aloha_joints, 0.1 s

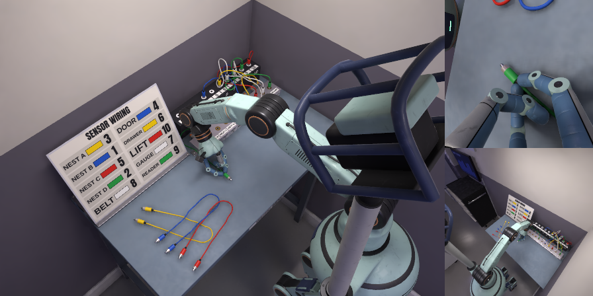R joints -7 60 62 6 91 8, 462 93 11, -65 4 -76, 76 -4 -65, 14, tips 0 28 103, 9 2 142, -8 1 143. Torso joints 287. Base. Camera -89 673 1240, 41 -43 -80, -72 -70 0
[-0.128, 1.055, 1.075, 0.106, 1.584, 0.148, 0.10, 0.000, 0.028, 0.103, 0.009, 0.002, 0.142, -0.008, 0.001, 0.143, 0.287, 0.000, 0.000, 0.000]

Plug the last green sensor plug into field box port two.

[-0.128, 1.057, 1.076, 0.106, 1.583, 0.148, 0.00, 0.000, 0.028, 0.102, -0.002, 0.004, 0.139, 0.003, 0.003, 0.138, 0.287, 0.000, 0.000, 0.000]
